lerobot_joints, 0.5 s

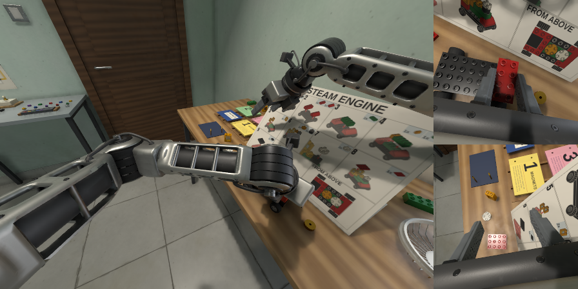R joints 101 33 -86 81 -94 63 19, 617 -97 946, 54 34 -77, 53 -85 0, 73. L joints 77 5 -84 108 -135 77 60, 404 -148 814, 48 -45 -76, -68 -73 0, 30. Torso joints 240. Base. Camera 128 10 1131, 82 9 -57, 11 -99 0
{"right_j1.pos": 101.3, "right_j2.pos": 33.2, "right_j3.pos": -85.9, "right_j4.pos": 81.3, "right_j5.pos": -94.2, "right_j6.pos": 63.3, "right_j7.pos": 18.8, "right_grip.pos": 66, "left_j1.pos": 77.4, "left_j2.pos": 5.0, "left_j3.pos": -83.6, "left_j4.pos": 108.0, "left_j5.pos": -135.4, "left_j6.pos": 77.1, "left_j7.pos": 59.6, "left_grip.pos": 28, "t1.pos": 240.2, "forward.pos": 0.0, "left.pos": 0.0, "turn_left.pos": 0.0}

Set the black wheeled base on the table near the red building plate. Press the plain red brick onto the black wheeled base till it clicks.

{"right_j1.pos": 101.1, "right_j2.pos": 33.3, "right_j3.pos": -86.0, "right_j4.pos": 81.3, "right_j5.pos": -94.3, "right_j6.pos": 63.1, "right_j7.pos": 18.7, "right_grip.pos": 66, "left_j1.pos": 76.7, "left_j2.pos": 5.1, "left_j3.pos": -85.5, "left_j4.pos": 107.1, "left_j5.pos": -136.2, "left_j6.pos": 75.7, "left_j7.pos": 60.0, "left_grip.pos": 18, "t1.pos": 241.7, "forward.pos": -0.2, "left.pos": 0.0, "turn_left.pos": 0.0}
